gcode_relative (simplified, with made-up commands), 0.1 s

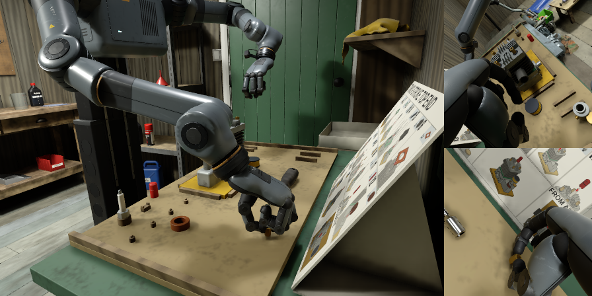R 680 -254 24, 0 0 -100, 93 37 0, 0, tips 17 34 107, 25 56 109, 6 44 65, -13 41 57. L 441 189 214, 0 0 -100, -4 100 0, 2, tips 18 -33 107, 25 -60 109, 6 -43 75, -13 -40 67. Base. Camera 848 -650 301, -53 81 -26, 84 54 -5

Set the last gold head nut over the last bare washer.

T1 G91 G1 X-8.6 Y6.5 Z10.8 A0.2 B-0.2 C2.3 S0.6
T1 M100 (middle) 0.0 1.0 -1.5
T2 G91 G1 X0.0 Y0.0 Z0.0 A0.0 B0.0 C0.0 S2.6
